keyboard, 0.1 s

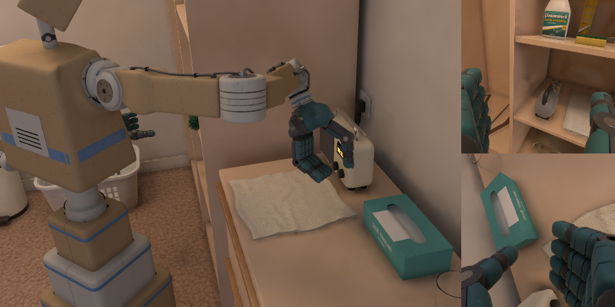R 213 705 1168, 35 80 -48, -83 51 25, 50, tips 0 -45 181, 43 31 184, 14 31 184, -14 31 184, -43 31 184. L -453 916 1927, 86 7 51, 51 -12 -85, 156, tips 0 97 180, 43 -93 183, 14 -93 183, -14 -93 183, -43 -93 183. Camera 1665, -4 48 87, 100 8 0

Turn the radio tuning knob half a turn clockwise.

R> a8 f3 w11 q2 l3 x17 thumb 0 4 0 index 0 2 0 middle 0 2 0 ring 0 2 0 little 0 2 0
